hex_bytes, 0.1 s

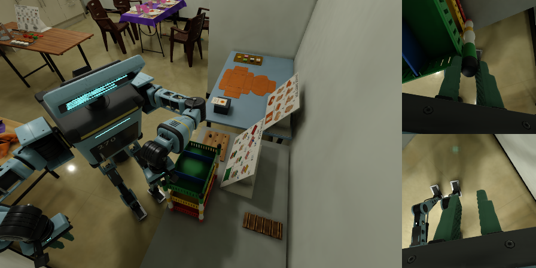R -457 713 146, 0 100 1, -70 1 -71, 22. L -160 734 373, 0 100 0, -80 -1 -60, 20. Base. Camera 1070, 0 75 66, 100 0 0

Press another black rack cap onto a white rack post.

800800800800800800CD7801802826800800800FF2800800800
